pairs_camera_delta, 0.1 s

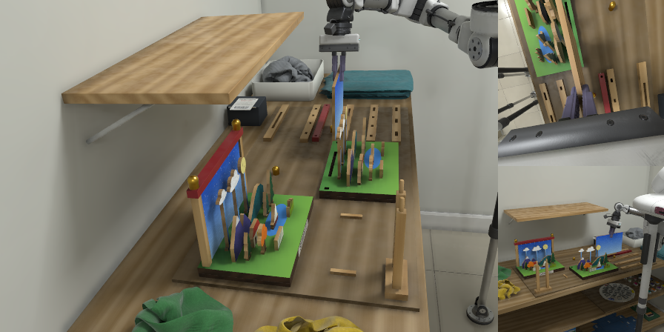R 263 -262 1377, 1 98 21, -96 -5 27, 8. Base. Camera 635, -9 -89 -45

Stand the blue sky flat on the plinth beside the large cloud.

position x=-11 y=+24 z=-45 rotation rx=-0.2 ry=-0.1 rz=+0.0 grip=-8 | base forward=+0 left=+0 turn_left=+0.0
